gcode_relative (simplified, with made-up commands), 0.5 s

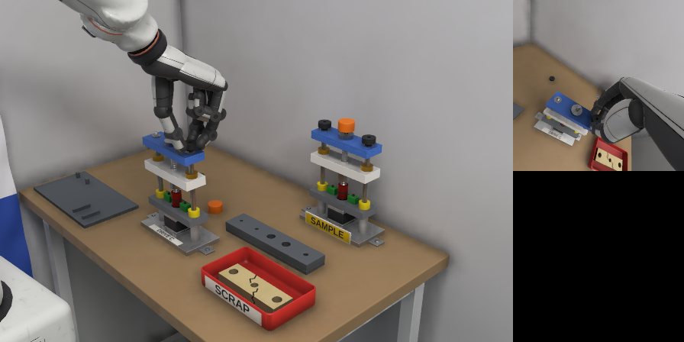R 540 45 220, 0 0 -100, 99 -14 0, 13, tips 20 50 176, 34 84 177, 9 85 177, -15 61 79, -31 59 72. Base. Camera -166 -754 651, 67 61 -42, 66 -75 -1

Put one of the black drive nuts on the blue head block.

G91 G1 X0.9 Y0.7 Z0.2 A-0.6 B-0.2 C-33.5 S0.0
M100 (thumb) 1.4 0.2 -0.7
